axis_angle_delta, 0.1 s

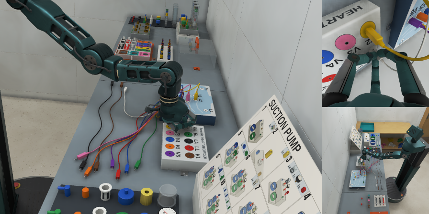R 617 -290 69, 60 33 -73, 63 38 68, 2, tips 0 -3 149, 11 7 150, -11 6 151. Base. Camera 242 -1289 705, 23 85 -48, 97 -22 9

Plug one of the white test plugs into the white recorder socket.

position: 0.3 0.3 -1.5; rotation: 0.24 0.97 -0.06 0.6; gripper: 0.8; thumb: 0.0 0.1 0.0; index: -3.0 -0.8 -2.1; middle: 3.0 -0.8 -2.2
base: 0.0 0.0 0.0
